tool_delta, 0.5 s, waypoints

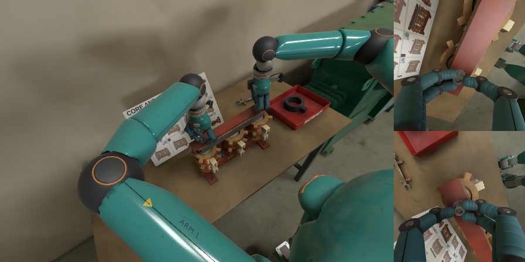R 161 524 521, 1 100 1, 16 1 -99, 10, tips 0 -16 129, 12 12 130, -12 10 131. L -63 525 382, -2 100 -1, 80 0 -59, 9, tips 0 14 129, 12 -12 131, -12 -11 130. Base. Camera 755, -12 77 63, 99 16 0

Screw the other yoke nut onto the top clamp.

R500500499499499637490t500506498i500495498m500496498 L502500500501500637491t500494497i500506497m500505498 B500500500
